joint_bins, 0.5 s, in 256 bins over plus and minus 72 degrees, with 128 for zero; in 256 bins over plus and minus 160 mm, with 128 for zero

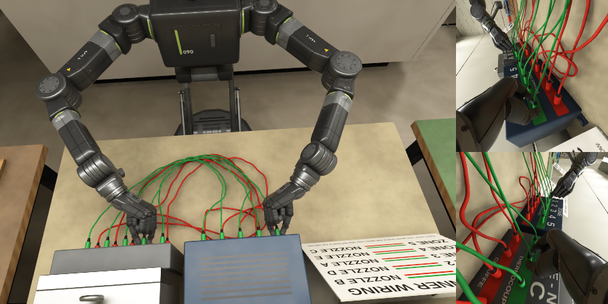R joints 88 40 -83 75 95 -27 -81, 717 -168 114, 84 -3 -55, 4 100 0, 2, tips 12 35 124, 17 60 127, 6 45 63, -10 43 56, -22 42 51. L joints 91 42 -88 70 120 -28 -106, 718 193 116, 85 -4 -53, 5 100 0, 3, tips 17 -35 125, 16 -60 127, 7 -45 63, -10 -43 56, -22 -42 51. Torso joints 245. Base. Camera 881 63 887, -47 1 -88, 6 100 -2

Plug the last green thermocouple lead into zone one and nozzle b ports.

128 128 128 129 127 128 129 32 130 121 128 128 132 127 128 127 134 128 127 132 128 127 131 128 129 128 129 128 128 129 34 127 134 128 127 124 127 128 129 134 128 130 133 128 129 131 128 128 128 128
